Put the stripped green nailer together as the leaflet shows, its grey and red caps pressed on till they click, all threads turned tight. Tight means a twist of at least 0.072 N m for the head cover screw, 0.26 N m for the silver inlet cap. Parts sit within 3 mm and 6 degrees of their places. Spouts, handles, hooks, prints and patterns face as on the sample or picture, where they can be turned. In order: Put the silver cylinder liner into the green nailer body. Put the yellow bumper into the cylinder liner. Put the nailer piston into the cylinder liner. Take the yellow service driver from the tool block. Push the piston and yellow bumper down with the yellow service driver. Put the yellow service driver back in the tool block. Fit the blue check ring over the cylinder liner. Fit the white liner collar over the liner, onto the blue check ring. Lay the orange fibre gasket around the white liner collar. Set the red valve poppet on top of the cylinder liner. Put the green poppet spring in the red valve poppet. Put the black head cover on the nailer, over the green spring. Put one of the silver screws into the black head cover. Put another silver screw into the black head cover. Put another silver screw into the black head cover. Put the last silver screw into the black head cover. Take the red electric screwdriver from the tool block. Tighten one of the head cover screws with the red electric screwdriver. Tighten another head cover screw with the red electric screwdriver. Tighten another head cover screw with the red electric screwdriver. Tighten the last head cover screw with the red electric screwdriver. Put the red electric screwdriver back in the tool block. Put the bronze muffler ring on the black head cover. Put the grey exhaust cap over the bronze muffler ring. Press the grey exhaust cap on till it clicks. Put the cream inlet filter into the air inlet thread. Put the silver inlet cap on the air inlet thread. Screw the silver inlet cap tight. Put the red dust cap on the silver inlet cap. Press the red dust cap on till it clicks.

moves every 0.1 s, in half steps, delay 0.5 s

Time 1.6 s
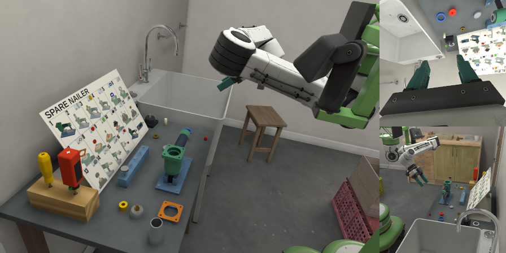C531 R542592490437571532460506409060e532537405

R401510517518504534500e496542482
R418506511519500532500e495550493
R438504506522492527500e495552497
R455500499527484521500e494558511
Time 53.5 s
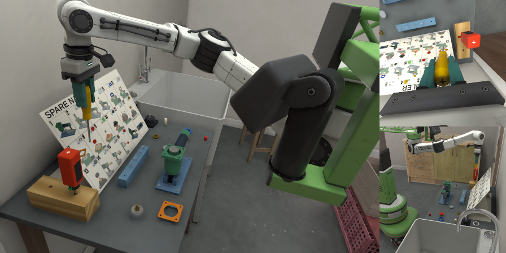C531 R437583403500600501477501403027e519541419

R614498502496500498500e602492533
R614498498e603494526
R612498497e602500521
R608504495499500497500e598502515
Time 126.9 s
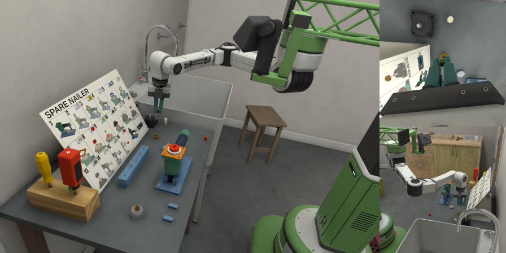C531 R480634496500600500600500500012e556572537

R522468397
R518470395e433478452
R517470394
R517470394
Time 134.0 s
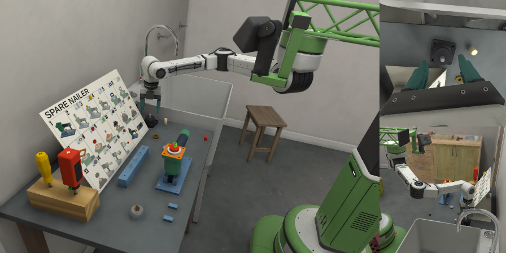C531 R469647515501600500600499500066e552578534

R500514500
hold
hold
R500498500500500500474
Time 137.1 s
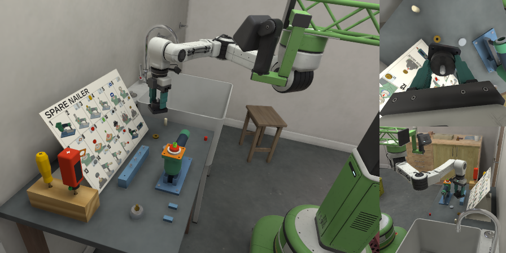C531 R480617480500600500576500435051e548563533

R535480392498532499500e444478439
R535478392498534499500
R535482397498536499500
R533486402500536500500
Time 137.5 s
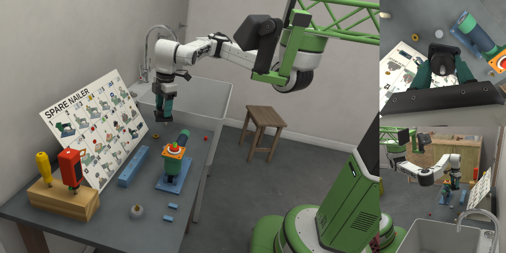C531 R488613457500600500557500418051e539560526

R529496414500532500500
R526510428498526499500
R516526456498516499500
R506536485
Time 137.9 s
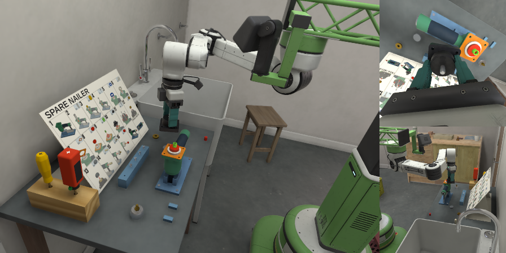C531 R496609432500600500533500406051e527555514

R501532498e499512502
R500524500e501506503
R500512500e499506497
hold
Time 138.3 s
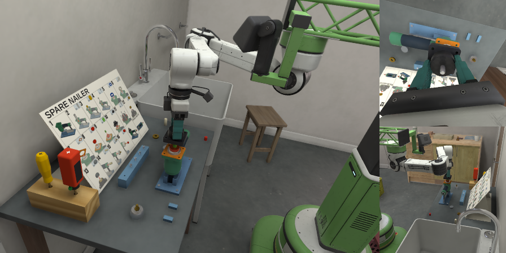C531 R502609415501600500512500401051e518553501

hold
hold
hold
R499502502501500503500
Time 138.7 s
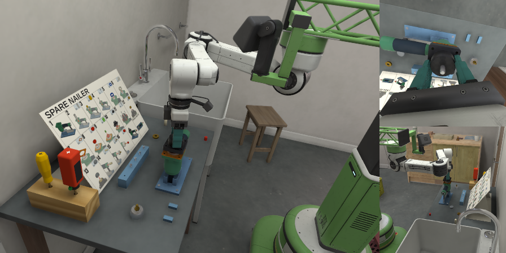C531 R502615414501600499511499401051e517556499

R496506503
R495510502501500503500
R497510501
R500510500
R500510500
R500512500
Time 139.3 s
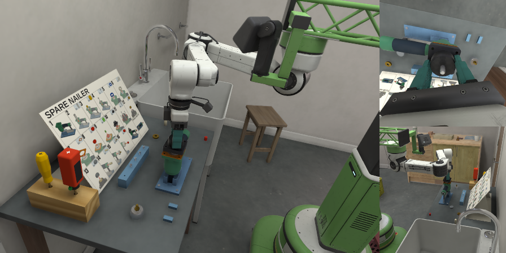C531 R502616414500600500511500401051e517557499

R502498501
hold
hold
hold
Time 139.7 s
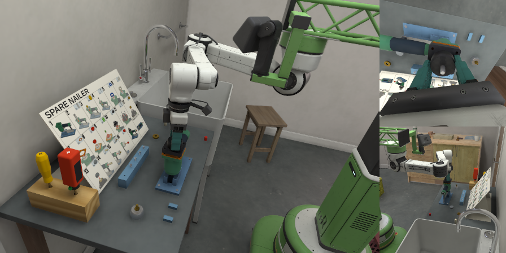C531 R501618414499600500511500401051e516558499

hold
hold
R500500500
R501502498
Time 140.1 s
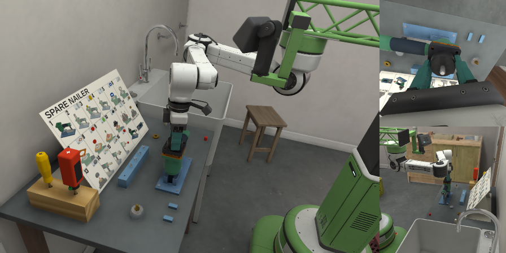C531 R501618414499600500511500401051e517558499

R500502496
R501502494
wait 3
R500502500
R500506500500498500500
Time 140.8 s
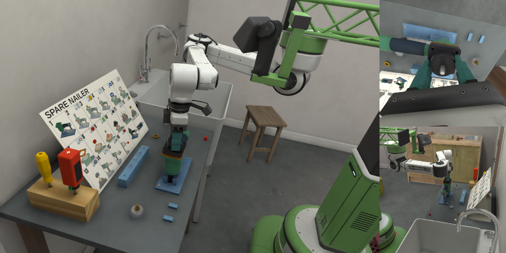C531 R501619414499600500511500401051e516558499

R500506500
hold
hold
hold
R500500500500500500510
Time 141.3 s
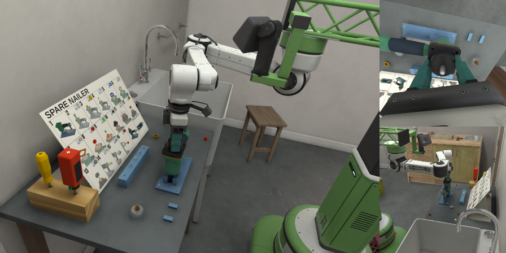C531 R501619414499600500511501401051e516559498

hold
hold
hold
hold
hold
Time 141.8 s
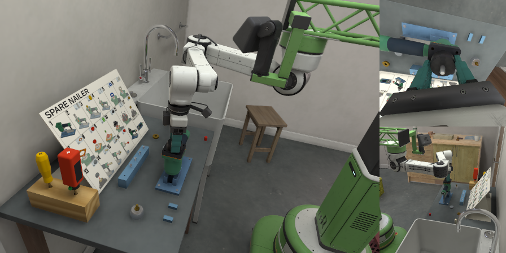C531 R501620414499600501512501401051e516559498

hold
hold
R500486500
R500472500
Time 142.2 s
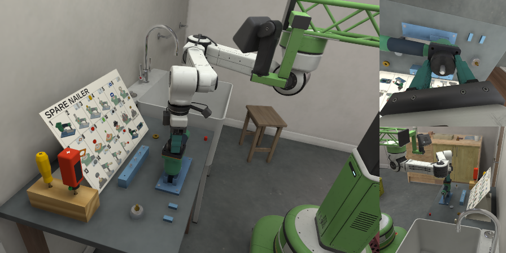C531 R501620414499600501512501401057e516559498

R502454501
R497446501500498500462
R475458505500488500500
R452480511500476500500
R443498515500468500500e500502500
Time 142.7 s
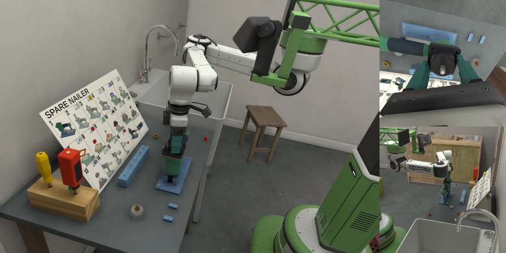C531 R501619414499600501512501401061e516559498

R443508515500464500500
R438516515500464500500
R431520516500464500500
R431524516500462500500
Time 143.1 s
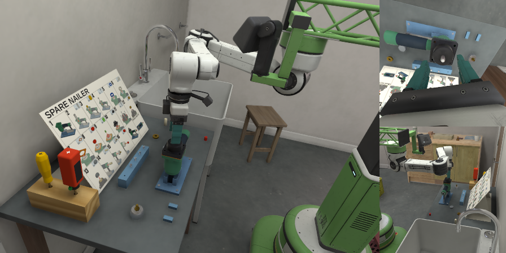C531 R501611414499600500514501401061e516554498

R434530515502462501500
R441536514502464501500e493518487
R448542514500464500500e493520487
R458550512499464502500e495526493
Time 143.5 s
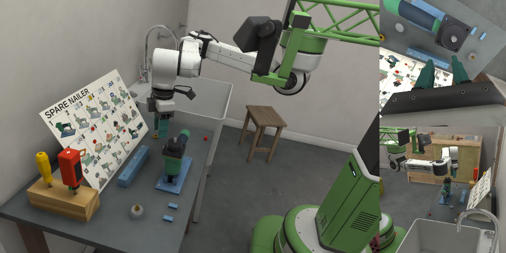C531 R487611417499600500539500408034e516556498

R466556509499464502500
R477562506500462500500
R482566504500464500500
R490570502500466500500
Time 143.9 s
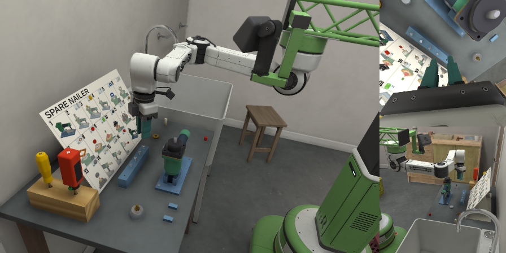C531 R473617421500600501562501422023e515561496

R497568501500470500500e501532494
R500554500500480500500e502522496
R500538500499490502500
R500520500
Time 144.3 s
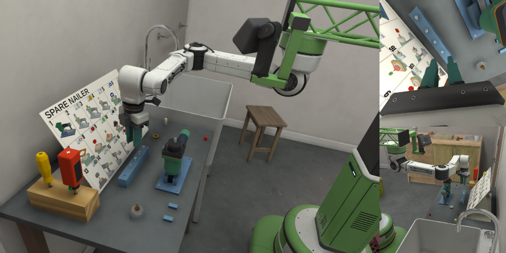C531 R465629423500600500581500441023e514567494

hold
R501498498500500500500
hold
hold
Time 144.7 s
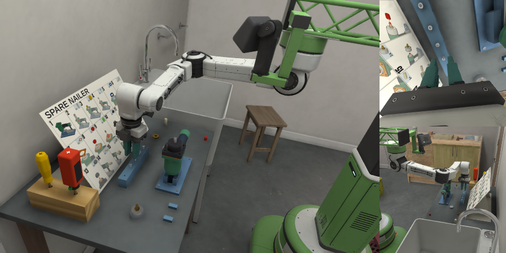C531 R464643423500600500591500459023e514574492

hold
R501512503
R501526503502500501500
R502530501
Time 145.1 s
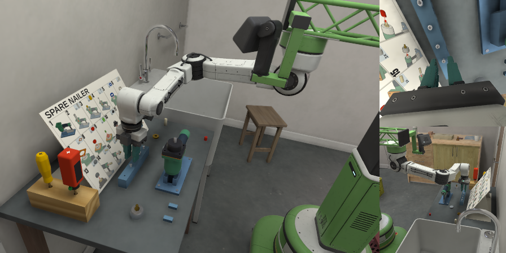C531 R464645423500600500592500460023e514576493

R501524498
R500514500
R502506501
hold
R500500500500500500477
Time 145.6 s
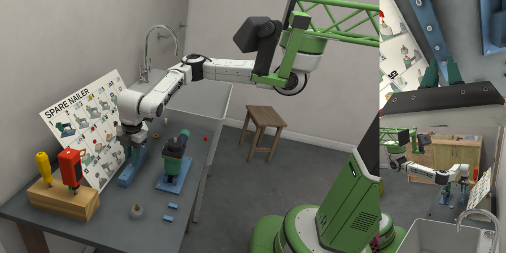C531 R464647423500600500592500461023e514577492

hold
hold
R502498501
hold
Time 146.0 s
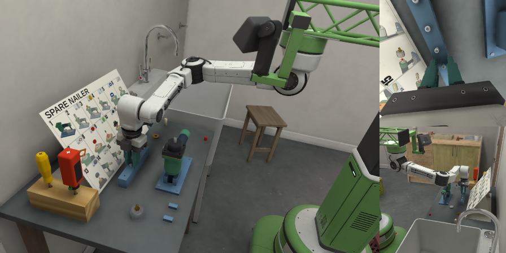C531 R464651423500600500592500461023e514580492

hold
hold
hold
hold
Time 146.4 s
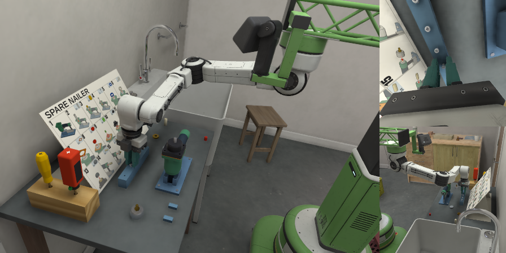C531 R464652423500600500592500461013e514580492

R500500500
R498500499
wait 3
R500488500
R500476500
R500472500
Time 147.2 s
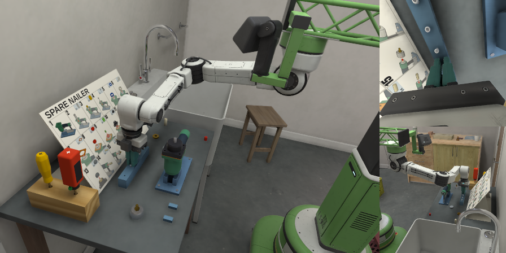C531 R464652423500600500592500461008e514580492

R500476500e497482501
R500484500e497482501
Re498494499
hold
hold
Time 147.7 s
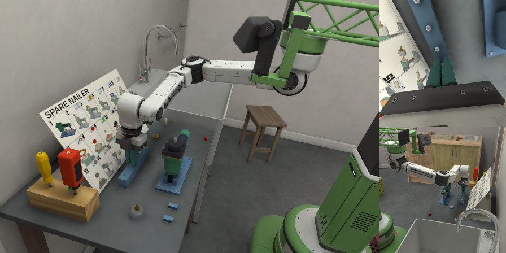C531 R464650423500600500592500461008e514579492

hold
R500496500
R500488500e500488500
R500474500e500474500
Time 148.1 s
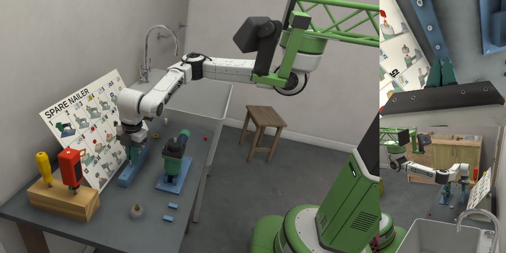C531 R464646423500600500592500461008e514576492

R500462500e500462500
R502454501e500456500
R502444501e500450500
R500444500e500450500
R500450500e498450499
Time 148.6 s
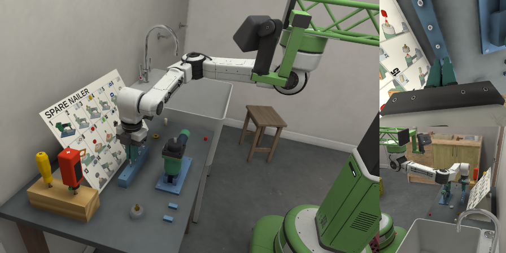C531 R464645423500600500592500461008e514575492

R500458500e500458500
R500458500e500460500
R500460500e500460500
R500462500e500462500
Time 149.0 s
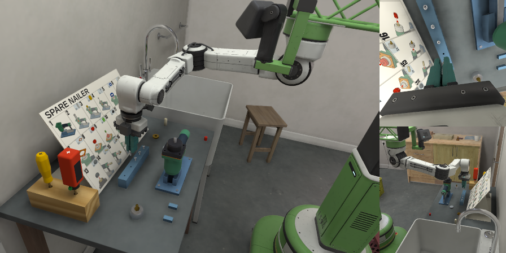C531 R464635423500600500592500461008e514566492

R500464500e500464500
R500464500e500464500
R502464501e500464500
R502462501e500462500
